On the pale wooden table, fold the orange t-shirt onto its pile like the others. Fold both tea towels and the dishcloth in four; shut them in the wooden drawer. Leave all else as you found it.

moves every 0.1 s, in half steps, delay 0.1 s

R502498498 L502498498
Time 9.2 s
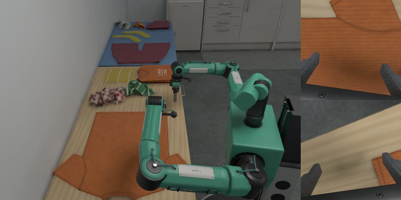C535 R536753627501600500479501402110e627710640 L498732502500600499478499402110e493690410

R508494497500502500500 L505488491500498500500
R518490498502504502500 L513474479500496500500
R531484498501506504500 L521456464500492500500
R540478499501506504500 L528440455500488500500
R544476500501508504500 L531432450502486500500
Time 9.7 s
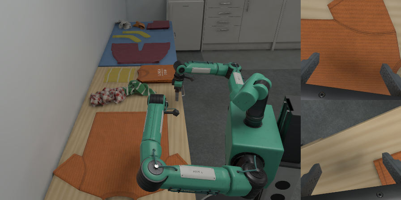C535 R540751627499600501475501403110e631712640 L501726497501600499483499402110e494688407

R545476498501510504500 L531432448500486500500e528444453
R547478498501508504500 L531432448500486500500e536432452
R546476500501508504500 L533430448500486500500e534446456
R546476500501510504500 L533432448500488500500e527464459
R545476498501510504500 L531432448500488500500e538452458
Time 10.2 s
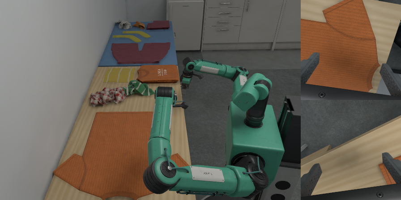C535 R552745627495600502468501405110e642718637 L509707483500600500496500400110e502674394

R544476500501508504500 L531430448500486500500e546444456
R546476500502508502500 L533430448500486500500e542456459
R547478498502510502500 L531432448500486500500e539466461
R545478498503510504500 L529432447500486500500e552456458
R546478500503508504500e534512486 L531432448500488500500e554458461
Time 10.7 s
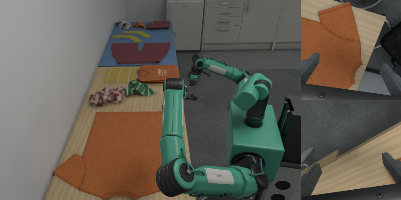C535 R564739627491600505459501409110e651725634 L517689470500600500508500400110e513662382

R546476500501508504500e538502485 L533430448500488500500e549464464
R545476498501508504500e536502485 L531434450500486500500e555462465
R545476498501508504500e537502483 L531432450500486500500e555466467
R547478498501510504500e537502483 L531432448500488500500e544478473
R546476500501510504500e537500481 L531432448500486500500e537486477
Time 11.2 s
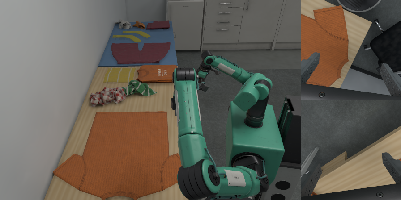C535 R576733627487599507452500412110e661727630 L525671457500600500520500402110e528652371

R538478499502508502500e532496484 L526444455500488500500e535486480
R529484498502504502500e524494487 L520458466500492500500e539480483
R516492498500502502500e515496492 L513476479e532482490
R506496499500502500500 L505490491e515490496
hold
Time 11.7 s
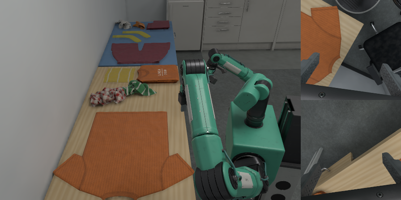C535 R584729627485598509448500415110e669727625 L530659448500600500528501404110e538648366

hold
hold
hold
L504498497
R504496497 L505498495
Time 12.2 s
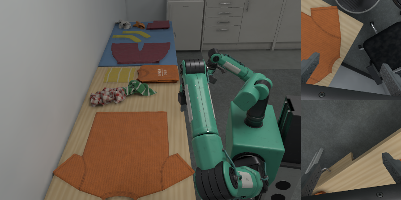C535 R584729627485599509447500415110e669726625 L530659448500600500528500404110e538647366

hold
hold
hold
hold
B501494502
B503483507
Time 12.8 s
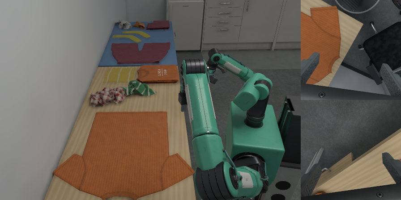C535 R584729627485599509447500415110e669726625 L530659448500600500528500404110e538647365

B505470512
L503498510498498500500 B507459516
B509450519
L504498502 B510443522
B511439524
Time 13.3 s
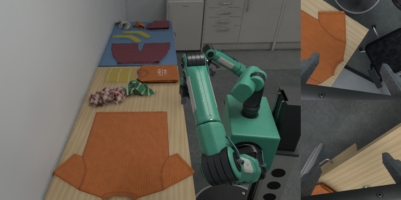C535 R576729645485598508452500412110e662726645 L533659463500600500534500406110e544647379

R502498498 B511437525
B511437524
B511440523
B510445522
B508452519
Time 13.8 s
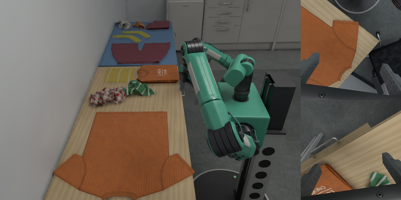C535 R562729675484599507460500408110e648726682 L535659490500600500542500409110e554647407

B507462515
B505474510
B502486506
hold
hold
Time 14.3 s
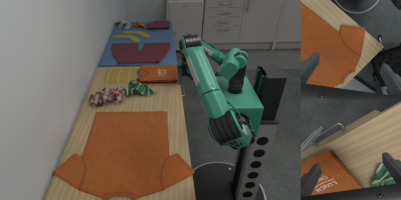C535 R554729687484599506464500407110e638726701 L535659501500600500546500411110e558647421

hold
hold
hold
hold
hold
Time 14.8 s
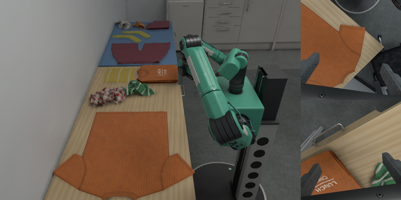C535 R554729687484599506464500407110e638726701 L535659501500600500546500411110e558647421

hold
L502500498
R502500498
Re508490497 L502500498e499492496
Re513482496 Le499488492
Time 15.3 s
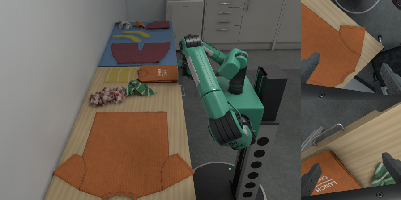C535 R554729687484599506464500407110e638726701 L535659501500600500546500411110e558647422

Re515478494 Le499486490
R502500498e515478494 L502502496e497484490
Re515474492 Le495480489
Re517470492 Le495478489
R500498498e519468490 Le497476490
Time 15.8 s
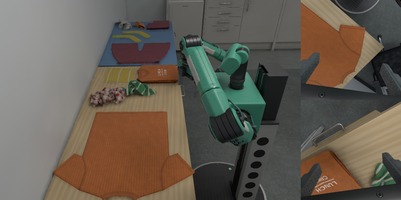C535 R554729687484599506464500407110e642721699 L535659501500600500546500411110e558643419

Re519466490 Le496474487
Re519462490 Le496474487
Re519462490 Le495474489
Re517464490 L502500498e495474489
Re517462492 Le495472489
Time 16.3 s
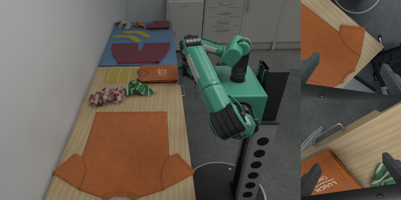C535 R554729687484599506464500407110e647711696 L535659501500600500546500411110e557636416

Re515460492 Le495472489
R502498500e515460492 L502498498e495472491
Re511462493 Le495474491
Re509468495 Le495478493
R502496498e506472497 Le497482494
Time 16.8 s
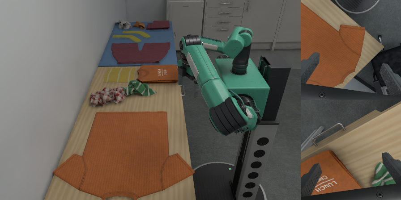C535 R554729687484599506465500407110e652701694 L535659501500600500546500411110e556628413

Re504476497 Le499484496
Re502482498 Le499488496
L502496498
Re500492500 Le498496500
hold
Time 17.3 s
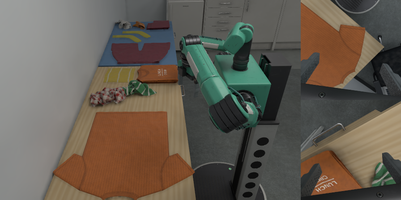C535 R554729687484599506464500407110e653696693 L535659501500600500546500411110e555625412

hold
L502500496
hold
hold
R496498487500506498500 L493516495500494500500
R487500474498512498493 L483536494500488500493
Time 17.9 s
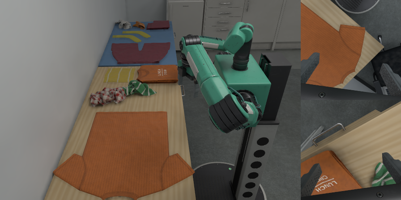C535 R554729687484599506464500407110e653695693 L535660501500600500546500411110e555625412

R479502461497516496500 L471558488500484500500
R474504452495520493488 L468572486500480500495e490526487
R473506446495524493500e440486529 L468578486502476500500e492526487
R473508444497524496494e436486528 L470576486502476500494e490528487
R473510444497524496500e432482527 L472578486500476500500e487530488
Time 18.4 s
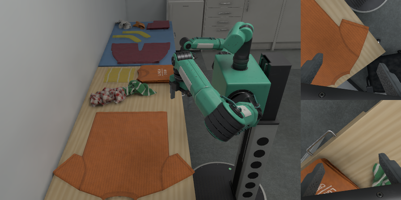C535 R548731675490599505448499415092e642691699 L527677498500600500562500421092e552631409

R471512444495524493495 L474582486500474502495e487530490
R469514442493526493500 L476582485500472502500e487532490
R468514439493528493493 L480582485500472500493e489528491
R468516435495528493500 L484584486500472500500
R466516433495528493494 L490584485500472502494
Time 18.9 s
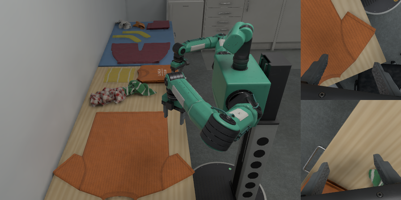C535 R539735660497600502429500430080e623685706 L520700495501600500579499439080e549639407

R464518433497528496500 L496582483502474502500
R463522431498530500494 L502584484502474500494e493534489
R463526429498530502500 L506582485500476500500e491530493
R463528429498528502494 L510580485500478500494e491532495
R461530428500528500500 L514578486500476500500e493534491
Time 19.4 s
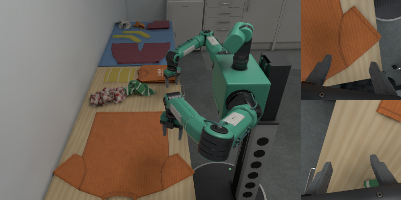C535 R529741642500600500412500452062e596679708 L519723491501600500591499460062e546648404

R461534428500528500493 L514578484500476502493e495532489
R465536431500530502500 L516576486500476502500
R468538435498532502494 L520576488502474500494
R473540446498530502500e421500470 L523572491502476500500e496556487
R477540457500528500497 L523570491500478500497e493560491
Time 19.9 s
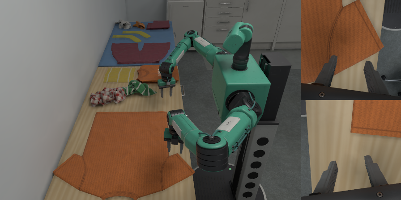C535 R519752624500600500403500478049e568677702 L523745487500600500598500482049e544657402

R481544463500522500500 L527574491500484500500e493554495
R482550465500518502496 L533578492500490500496e497562494
R484554468500516502500 L541576493500492502500e501564492
R487556472500516500500 L545572494500492502500
R492548483498514500500 L539554495500492500500e505548493
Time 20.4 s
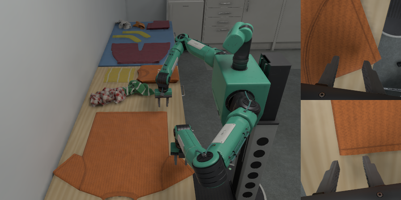C535 R513765614500600501400500496042e553680694 L532765485500600500600500494042e543674400

R497534494500510502500 L529534496
R502516498500506502500 L518516498500498500500
R502504500500502500497 L508502501500498500497
R500498500500500500497 L502498500500500500500
R500498500
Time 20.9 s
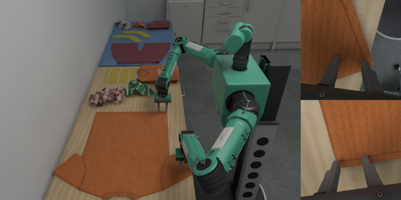C535 R512772613500600500400500503039e549684692 L537772485500600500600500498039e544681399

hold
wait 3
R502498502 L500498502
hold
hold
hold
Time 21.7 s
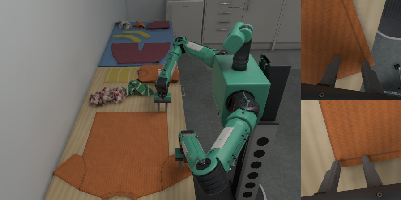C535 R512772613500600500400500503039e549684692 L537772485500600500600500497039e544681399

R500504500 L502504500
R500512500 L502512500
R502516500 L502516500
R502516500 L502516500
R502514500 L502514500
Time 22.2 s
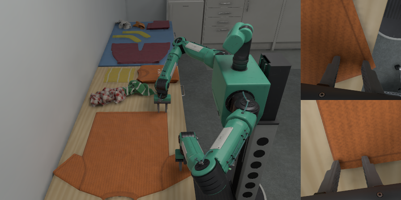C535 R512774613500600501400500503039e548685692 L537774485500600500600500497039e544682400

R502512498 L502510500
R502508498 L502508500
R502504500
R502504500 L502504498
R502504500
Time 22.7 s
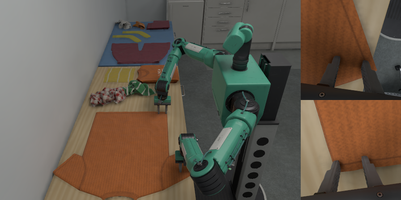C535 R512777613500600500400500503039e548687691 L537777485500600500600500497039e543684400

R502504500
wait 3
R500504500500500500495 L500504500500500500495
R498504500 L498502500
R496504501500500500495 L496502499500500500490
R496502501 L494504499
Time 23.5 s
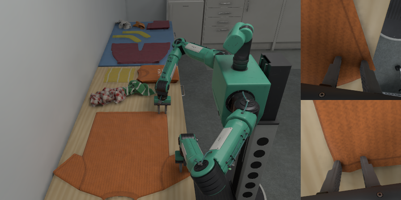C535 R512777613500600501400500503034e548687691 L537777485500600500600500497034e543684400

R496504501500500500495 L494504499500500502495
R494504501 L494502499
R494502501500500500495 L494502499500500500495
R494504501 L492504499
R496504499498500500495 L494504501500500500495
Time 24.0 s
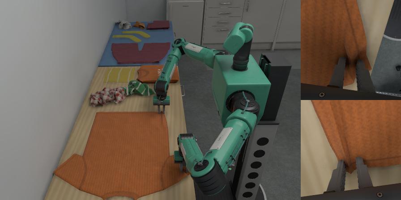C535 R510777613500600501400500503020e547687691 L535777485500600500600500497019e543684400

R496504499 L494502501
R496504501500500498495 L494502499500500502495
R496504501 L492504499
R496504501500500500497 L494504501500500500497
R496504501 L494502501
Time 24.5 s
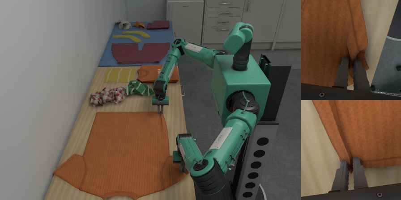C535 R509777613500600500400500503010e547687690 L534777485500600500600500497010e542684400

R496504501 L494502499
hold
L498504500
R500504500
L498502500
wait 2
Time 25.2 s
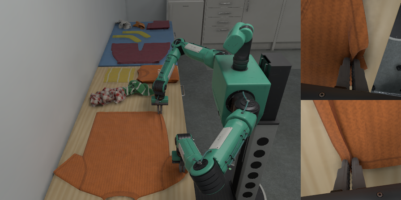C535 R508777613500600500400500503005e546687690 L533777485500600500600500497005e542683401

L500504500
hold
hold
hold
L500502500
hold
hold
L500504500
hold
hold
hold
hold
hold
L500502500
hold
L500504500
hold
hold
hold
hold
hold
R502506500
hold
R502504500
hold
hold
hold
L500502500
hold
L500504500
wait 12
L500502500
hold
L500504500
hold
hold
R500500500 L496488501
R500494500 L492472501
R496486501 L486454500
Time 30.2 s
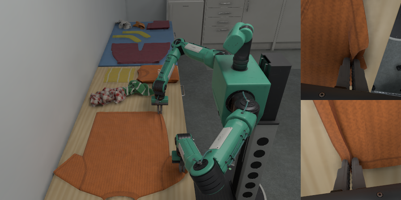C535 R508777613500600500400500503005e546687690 L532776485500600500600500497005e542683401

R496480501 L482442500
R494476501 L476438501e502460500
R492476499500500498500 L472440500500500498500e500462502
R488478500501500494500 L464444501499500494500
R486482500499500494500 L460450501499500494500
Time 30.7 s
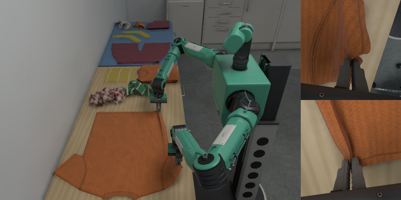C535 R506772613501600500400501503005e546685690 L526761485501600500600499497005e544675399

R484484500499500494500 L456452500501500494500
R486484500501500494500 L456456500501500494500
R484482502501500492500 L452458500499500492500
R484484502499500492500 L447462501499500492500
R482488502499500492500 L445468501499500494500
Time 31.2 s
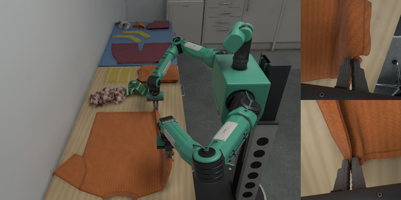C535 R501768613507600500400507503005e544683688 L514749485508600500600492497005e542669402

R482488500501500492500 L443472501501500494500e475480523
R482488500501500494500 L441476500501500492500e470486526
R480488499499500494500 L439480500499500494500e468490528
R480490501499500492500 L441486500499500494500
R480492501499500492500 L439488502501500494500
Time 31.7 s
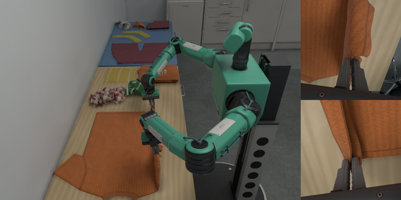C535 R496765614514599500401514503005e540682686 L498742485515599500599485497005e535665407

R480496501499500494500e478496481 L439494502501500492500
R480498499501500494500 L439500500499500494500e461504537
R480498499501500492500 L437504500499500494500e461502539
R482500502499500492500 L437506500499500494500e460504541
R482502502499500494500 L439512500499500494500e462512542
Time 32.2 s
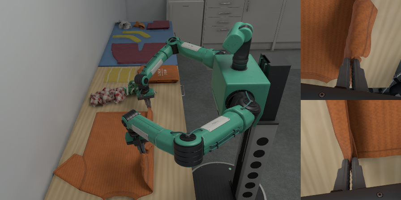C535 R489764614521598500402521503005e535681681 L480741486522598499598478497005e526665416

R480500501499500494500 L439514502501500494500e462516543
R482504500501500492500 L443522501501500492500e462522545
R482506500501500492500 L445526501499500492500e461526549
R482508500501500492500 L448532499499500494500e463528550
R484508500499500492500 L449536502501500494500e465530552
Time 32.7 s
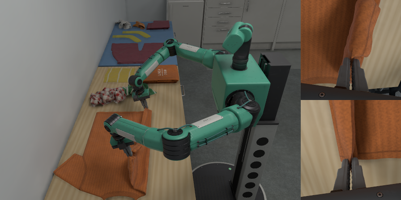C535 R484765614528596499404528503005e531682677 L464747486529596499596471497005e516670427

R486510500499500492500 L454540500501500494500
R488512500499500492500 L458544501499500494500
R488514500499500492500 L464548499499500492500
R490516501501500494500 L468552500499500492500
R492516499501500492500 L474556501499500494500
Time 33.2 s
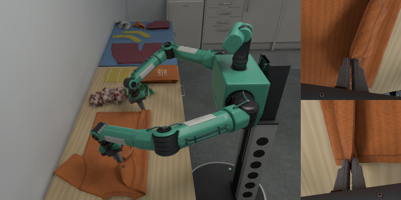C535 R479769615536593499407536503005e527685672 L451759486536593499593464497005e508679441

R494516501499500492500 L480556501499500494500
R496514499499500494500 L486544498499500494500
R500508500501500496500 L492530499
R502502500 L498514500500500500500
R502500500
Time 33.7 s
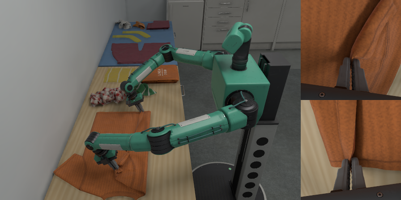C535 R477773615542591498409542503005e524689668 L445772487542591499591458498005e504690453

hold
hold
hold
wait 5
R500494500500500502510 L502498500500500502510
R496492499499500506525 L500496500499500504525
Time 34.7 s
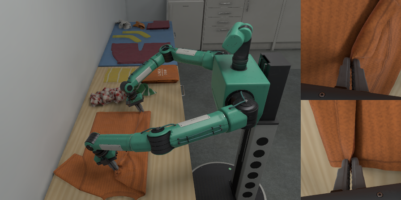C535 R477773615542591499409542503005e524689668 L445772487542591499591458498005e504690453

R494490499501500506500 L498494500501500506500
R496490499501500506500 L498492500501500506500
R498494498
L500496500500500502500
hold
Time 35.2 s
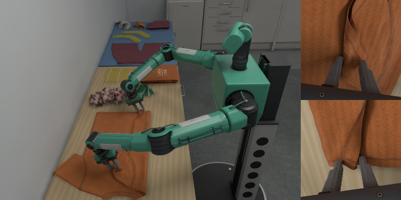C535 R476772615538593499408538503030e524688669 L445771487538592499592462498030e504689452

hold
L504498499
hold
R496498499499500504500 L496498499499500504500
R486498500501500510500 L484498500501500510500
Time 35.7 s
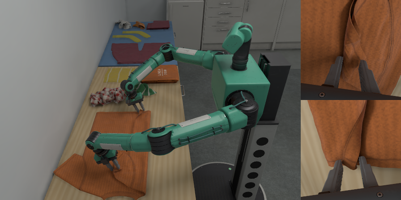C535 R476772614538593499407538503030e524688669 L444771487538593499593462498030e505688451

R474496501500500518500 L472496500502500518500
R462494501501500526500 L460494499501500524500
R453492502500500528500 L452492500501500526503
R452490500501500524500 L449490502501500526500
R452488500501500522504 L449486502501500522504
